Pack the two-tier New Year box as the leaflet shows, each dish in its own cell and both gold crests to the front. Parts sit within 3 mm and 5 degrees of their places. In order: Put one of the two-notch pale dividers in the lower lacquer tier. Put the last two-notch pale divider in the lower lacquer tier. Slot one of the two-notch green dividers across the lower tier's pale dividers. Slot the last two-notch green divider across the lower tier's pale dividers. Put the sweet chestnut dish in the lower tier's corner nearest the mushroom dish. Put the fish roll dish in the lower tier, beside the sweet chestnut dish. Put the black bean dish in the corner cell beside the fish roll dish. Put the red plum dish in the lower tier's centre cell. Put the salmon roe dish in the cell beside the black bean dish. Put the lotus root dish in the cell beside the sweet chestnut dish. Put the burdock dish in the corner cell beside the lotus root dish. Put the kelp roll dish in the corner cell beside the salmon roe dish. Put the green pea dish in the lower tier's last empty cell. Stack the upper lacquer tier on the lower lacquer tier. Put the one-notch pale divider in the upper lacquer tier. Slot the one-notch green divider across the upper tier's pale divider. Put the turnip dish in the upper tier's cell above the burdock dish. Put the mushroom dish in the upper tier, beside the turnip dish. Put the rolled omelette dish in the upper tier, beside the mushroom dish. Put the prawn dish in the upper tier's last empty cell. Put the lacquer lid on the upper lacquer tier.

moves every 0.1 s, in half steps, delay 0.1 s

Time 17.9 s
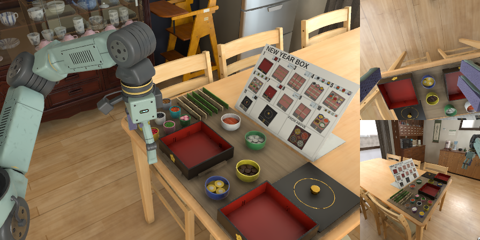C537 R477620389500600500466500594120e403595428

hold
B503502500
B510507500
B521513500
B531520500
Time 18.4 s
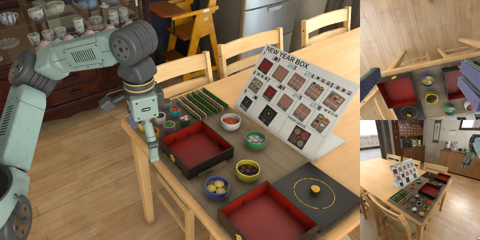C537 R478620391500600500466500594120e405595430

B541526500
B547531500
B553535500
B554535499
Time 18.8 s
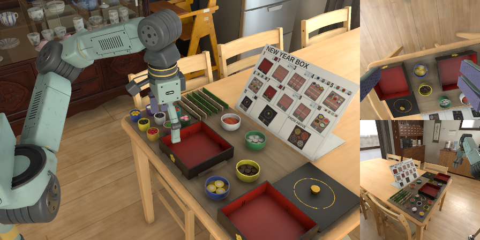C537 R491620409500600500466500594120e416595445

B554535499
B553534500
B549532500
B545529500
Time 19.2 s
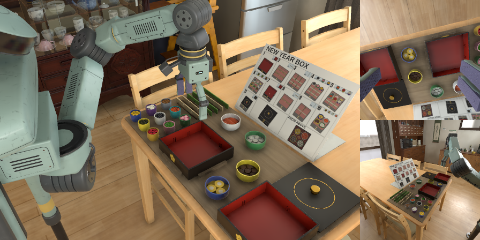C537 R508620430500600500466500594120e433595467

B537524500
B528519500
B517512500
B507505500
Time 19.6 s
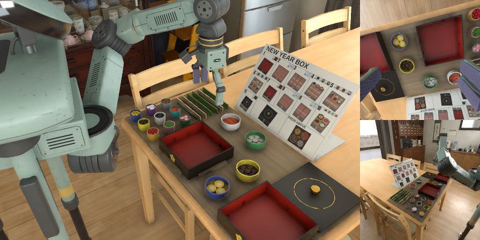C537 R519620445500600500466500594120e445595484

hold
hold
R498500506500496500460 B501501500
R497502518500490500460
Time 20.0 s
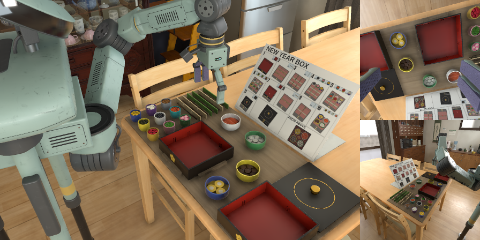C537 R518620445500600500466500594120e445595484

R492500544500476500460
R489500569500460500460e467512508
R483502597500444500460e456516509
R478508616500432500460e453522510
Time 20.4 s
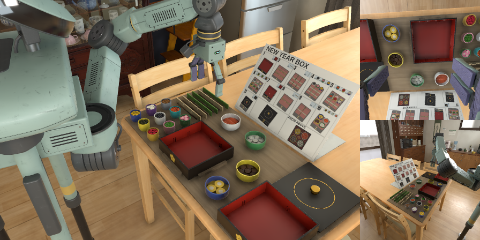C537 R517620456500600500446500584097e441596486

R475526624500426500460
R476548626500424500460
R477574628502424501460e444518501
R479590626502426501460e451516499
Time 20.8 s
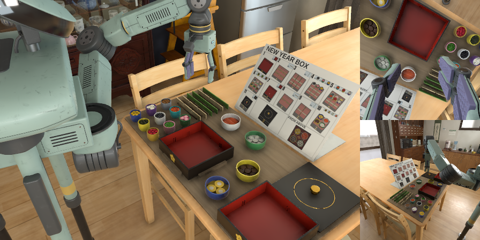C537 R511630486500600499407500537056e427602488

R477598628503426500461e460524503
R475602631503424500500
R477602628503426500500
R478602623503428500500
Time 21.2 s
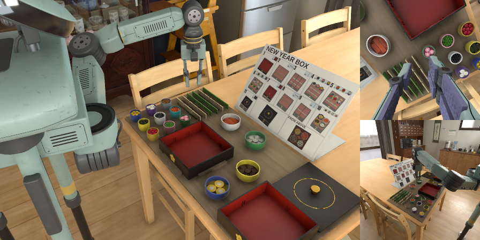C537 R507648510500600499400499491024e422607488

R479606612503434500500
R484600588503448500500
R491590558503464500500
R497574530503482500500
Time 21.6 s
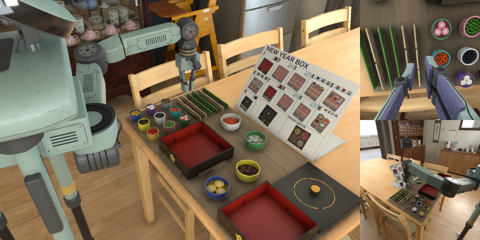C537 R502670531500600499414499449017e422616492

R502548511
R500526503
R501510498501500498500
hold
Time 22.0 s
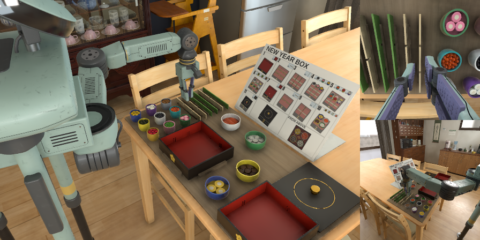C537 R502679534500600500417500445017e422622493

hold
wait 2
R500502500
R500506500
R499518502
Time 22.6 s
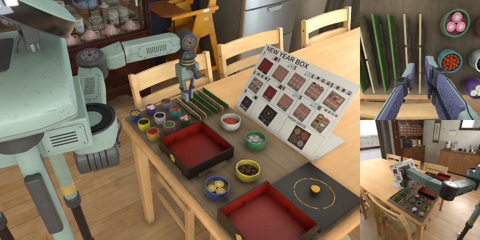C537 R502679534500600500417500445017e422622493

R499532502
R499542502
R499548502
R499544502
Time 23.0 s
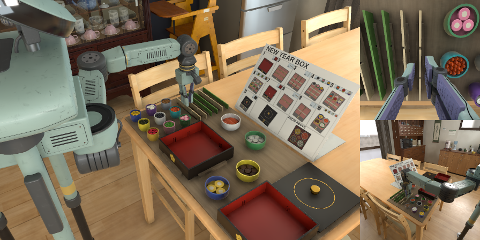C537 R502686534500600500417500445017e421625493

R500538500
R502524501
R500512500500500500483
hold
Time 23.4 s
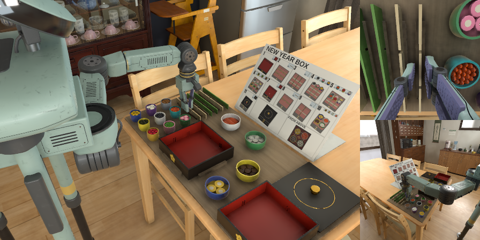C537 R502693534500600500417500445017e421629494

R500502500
hold
hold
hold
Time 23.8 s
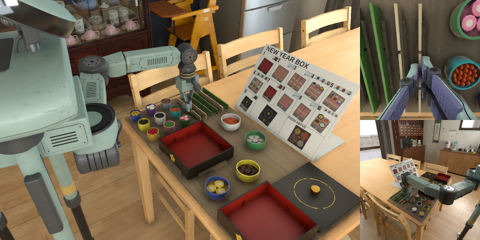C537 R502694534500600500417500445003e421629494

hold
hold
R500488500
R500472500
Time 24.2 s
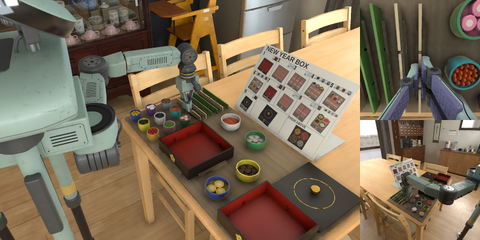C537 R502694534500600500417500445003e421629494

R500444500
R499424494
R500428480500498500500
R498448459500496500500
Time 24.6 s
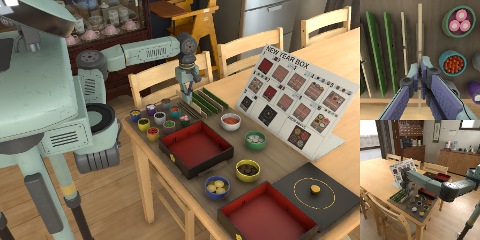C537 R502679532500600500417500444003e421622493

R499474427500492500500
R500490400499490502500
R499498384499488502500
R497500376497486500500
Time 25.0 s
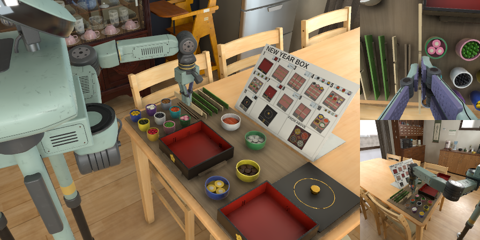C537 R502676516500600501420501440003e416618491

R498502372497486500500
R498502372497488500500
R499500370497488500500
R498500372497486500500
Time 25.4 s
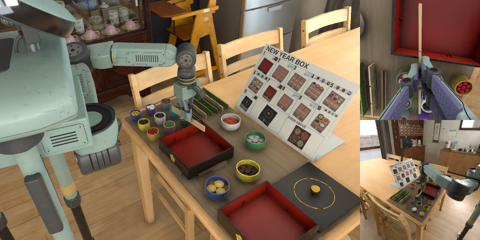C537 R501676490500600501426501432003e411614488

R498500379497488500500
R499502397498490499500
R499504424497492500500
R500506453
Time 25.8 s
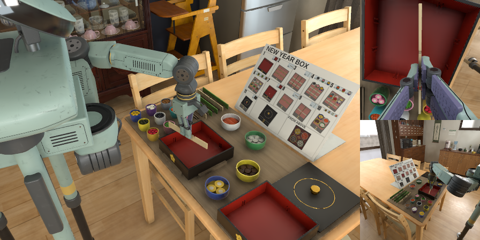C537 R501676466500600501432501426003e413609487

R501512478497498500500
R502518491
hold
R500504500
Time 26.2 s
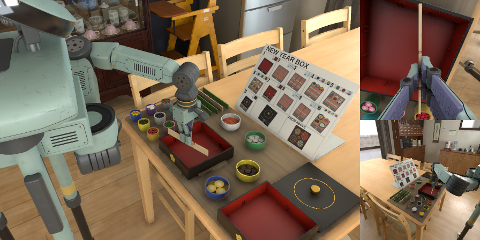C537 R501679462499600500433499425003e415609488

hold
hold
hold
R503504500
R503510500501500498500
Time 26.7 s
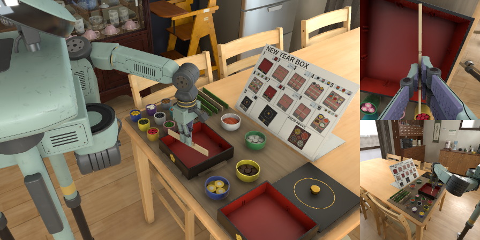C537 R501679462500600500433499425003e415610488

R503512500
R500512500
R500512500500510500500
R500512500500520500500
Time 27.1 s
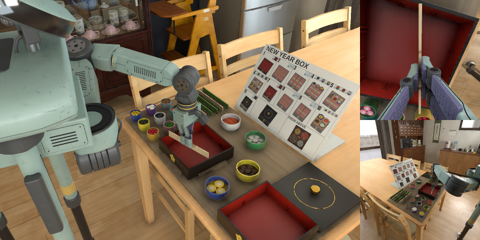C537 R501682462500600500432500427003e415611488

R500510500500524500500
R500510500500526500500
R500512500500524500500
R500512500500520500500
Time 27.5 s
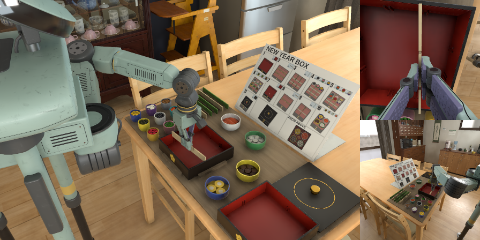C537 R501684462500600500421500439003e415613489

R500512500500512500500
R500510500
R500510500
R500510500
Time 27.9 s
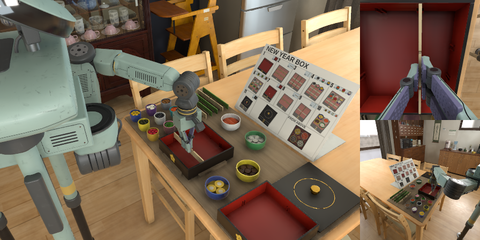C537 R501686462500600500417500445003e416615490

R500512500
R500512500
R500512500
R500510500
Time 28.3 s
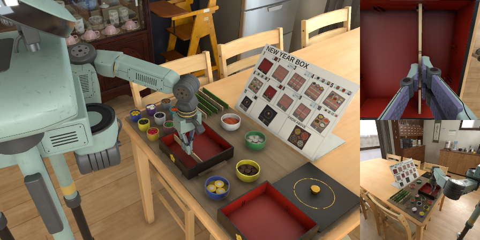C537 R501689462500600500417500445003e416616490

R500510500
R500512500
R500512500
R500510500
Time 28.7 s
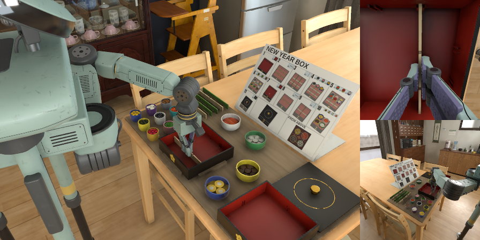C537 R501691462500600500417500445003e416617490

R500506500
hold
hold
R500502500500500500510
R500502500500500500507
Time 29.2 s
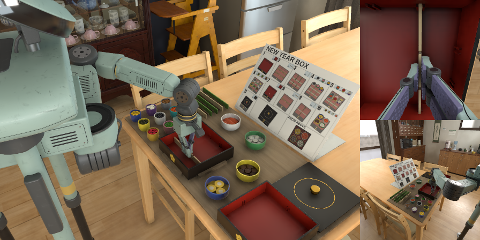C537 R501692462500600500417500445003e416618491

hold
hold
R500496500
R500484500
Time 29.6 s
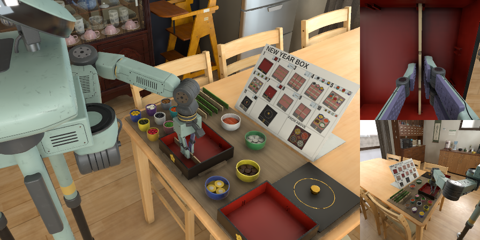C537 R501692462500600500417500445013e417618491

R500464500500500500504
R500440500
R499432504
R501448516
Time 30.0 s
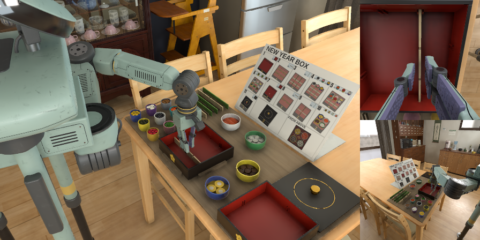C537 R501683462501600500417501445017e415615489

R504470535
R506488562
R509498589
R510500610
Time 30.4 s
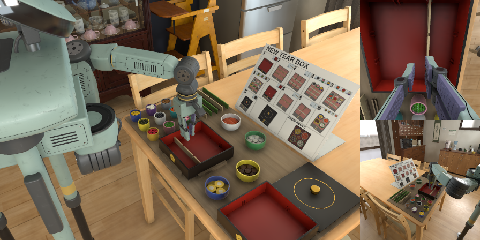C537 R502677471500600500417500445017e413613488

R511500623
R511500626
R511502626
R511502623
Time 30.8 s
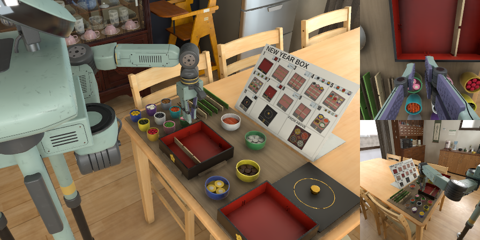C537 R505677497500600499417500445017e414617489

R513500624
R513500624
R512500618
R509502602
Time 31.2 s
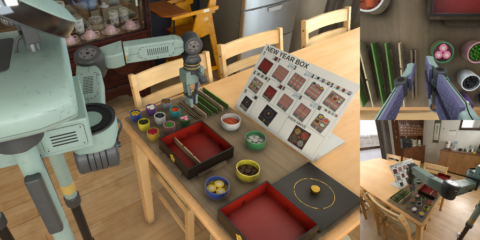C537 R507677523500600499417499445017e421620492

R509502579
R507502555
R504506528
R503512510
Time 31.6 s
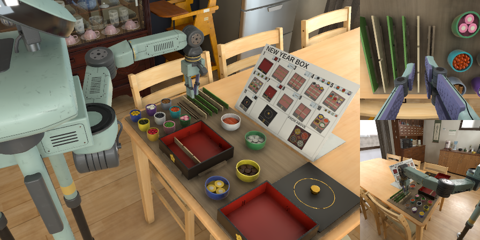C537 R508678538500600499417500445017e429622494

R502514501
R500508500
hold
hold
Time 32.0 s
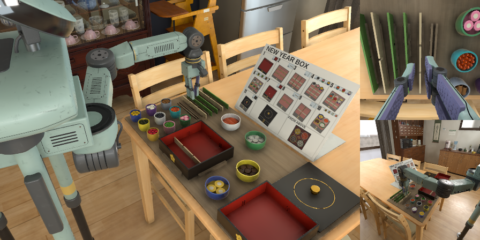C537 R508680538500600500417500445017e429623494

R500502500
R500508500
R500518500
R500530500
R500542500
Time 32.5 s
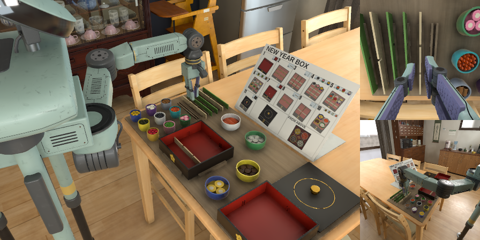C537 R508681538500600500417500445017e429624495

R500546500
R500542500
R500536500
R500522500
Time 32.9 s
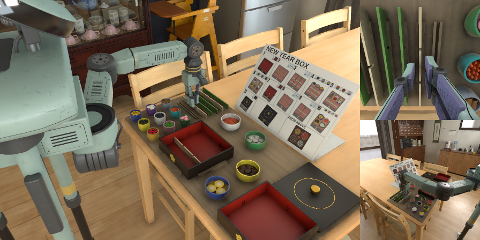C537 R508690538500600500417500445017e429628495

R500512500500500500483
R500504500
hold
R500502500
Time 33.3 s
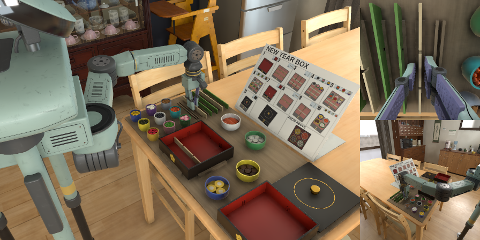C537 R508694538500600500417500445012e429630495

hold
hold
hold
hold
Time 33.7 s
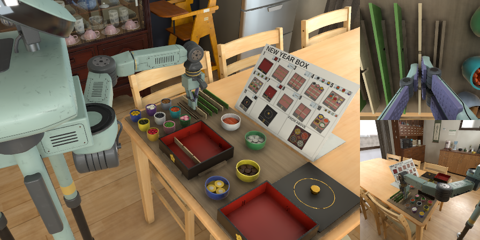C537 R508694538500600500417500445003e429630495

R500490500
R500474500
R500446500
R501426496
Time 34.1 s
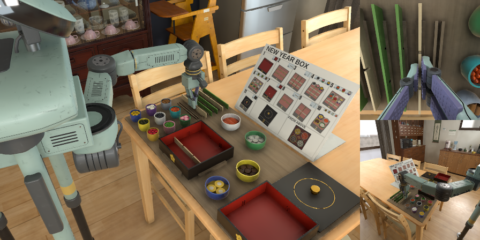C537 R508691538500600500417500445003e429628495

R503428482500498500500
R503444465500496500500
R506470435500492500500
R508488409499490502500
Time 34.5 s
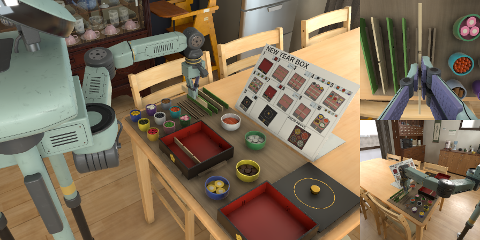C537 R509677533501600501418501443003e426620493

R510500390499488502500
R510502380497486500500
R511500374498486499500
R513500372498486499500
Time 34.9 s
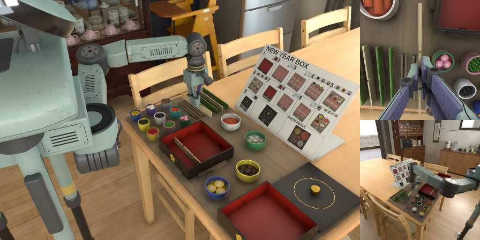C537 R511676513500600501423501437003e422618492

R512500377497486500500
R512500377497486500500
R510500386497488500500
R510502400497490500500
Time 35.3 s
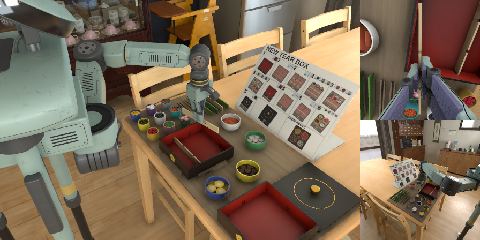C537 R513676484500600501430501428003e424612491

R507504430497492500500
R504508461
R503514482498498499500
R502516494
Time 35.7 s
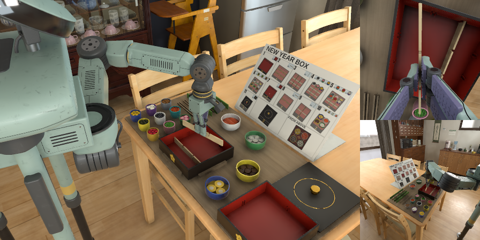C537 R514677471500600500433500425003e426611491

R501512498
hold
R500500500
hold
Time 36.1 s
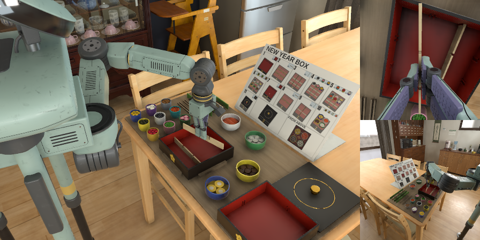C537 R515679470500600500434500425003e427612491

hold
R500504500
R502508501
R502510501
R500510500500502500500
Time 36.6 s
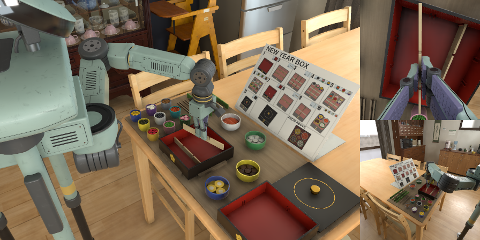C537 R515680471500600500434500425003e427612491

R500512500500510500500
R500512500500520500500
R500512500500526500500
R500510500500526500500
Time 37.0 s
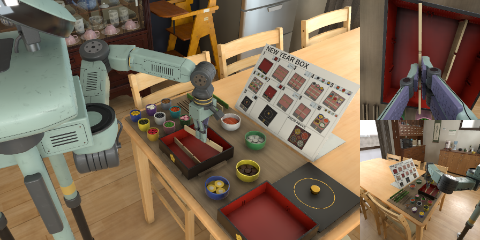C537 R515683471500600500427500432003e427614492

R500510500500522500500
R500512500500518500500
R500512500500512500500
R500512500
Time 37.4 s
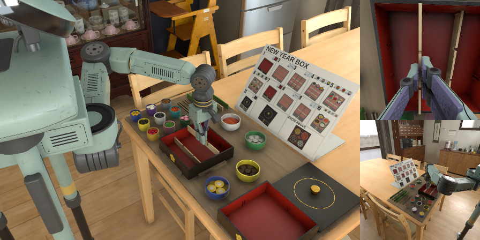C537 R515685471500600500417500445003e427617493

R500510500
R500510500
R500512500
R500512500
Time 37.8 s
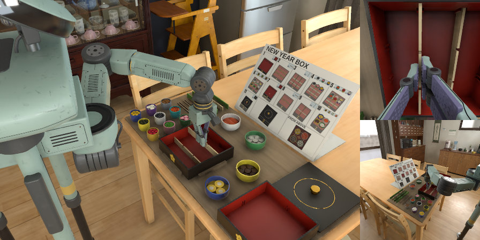C537 R515687471500600500416500445003e427618493

R500510500
R500510500
R500512500
R499512502
